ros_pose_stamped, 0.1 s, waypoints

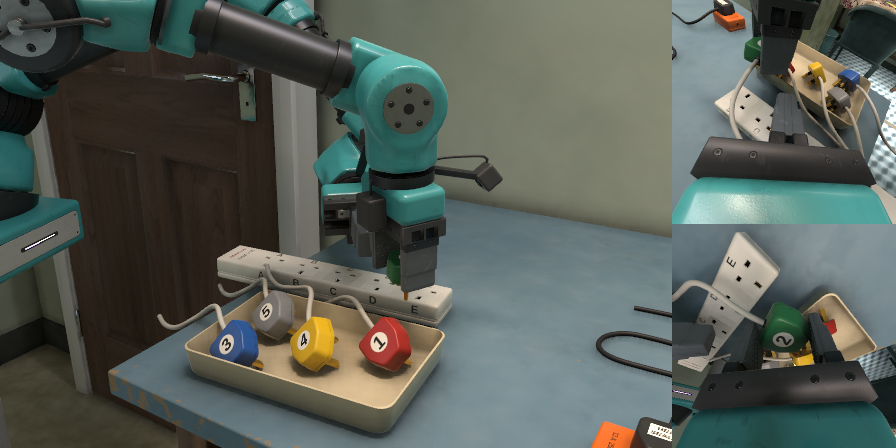R 817 -45 91, 2 6 -100, 67 -74 -3, 55. L 751 36 85, 39 -89 -23, -92 -40 -1, 0. Camera 953 -710 390, -29 89 -34, 95 30 -1
right_pose: {position: {x: 0.8167, y: -0.0453, z: 0.0912}, orientation: {x: -0.932, y: -0.361, z: -0.020, w: 0.023}}
right_gripper: {position: 0.0554}
left_pose: {position: {x: 0.7512, y: 0.0364, z: 0.0854}, orientation: {x: 0.654, y: -0.433, z: 0.521, w: 0.336}}
left_gripper: {position: 0.0000}

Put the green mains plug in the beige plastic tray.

right_pose: {position: {x: 0.8088, y: -0.1094, z: 0.0924}, orientation: {x: -0.886, y: -0.459, z: -0.038, w: 0.048}}
right_gripper: {position: 0.0444}
left_pose: {position: {x: 0.6921, y: 0.0412, z: 0.0907}, orientation: {x: 0.640, y: -0.500, z: 0.469, w: 0.346}}
